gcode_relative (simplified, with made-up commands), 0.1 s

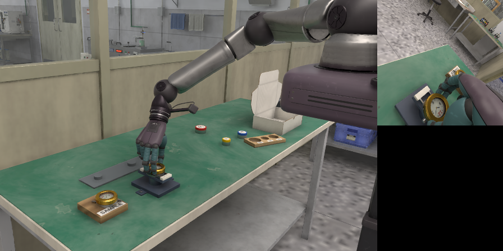R 522 118 868, 0 -1 -100, -35 94 -1, 49, tips 15 15 124, 24 79 125, 6 79 125, -10 40 63, -21 39 56. Base. Camera -116 792 1303, 58 -75 -31, -78 -62 4

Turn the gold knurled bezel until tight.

G91 G1 X0.0 Y0.0 Z0.0 A0.0 B0.2 C-11.7 S34.0
